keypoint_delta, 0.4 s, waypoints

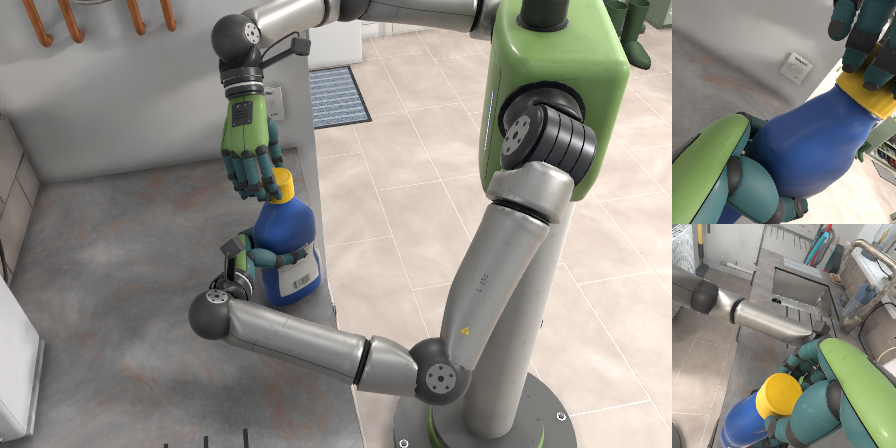R -124 591 749, 25 97 -4, -13 0 -99, 45, tips 13 17 124, 21 77 125, 4 78 126, -12 69 122, -28 85 110. L -123 732 750, 76 34 56, 59 0 -81, 54, tips 15 -11 124, 20 -81 125, 3 -80 125, -13 -80 121, -28 -78 109. Camera 1761, -4 68 73, 100 5 0

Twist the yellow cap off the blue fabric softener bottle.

R503502507518499497472501477t501489500i500510500m500509500r500515500l500509498 L500500500493500510509500488t503457488i500523496m501513497r500505499l500504500
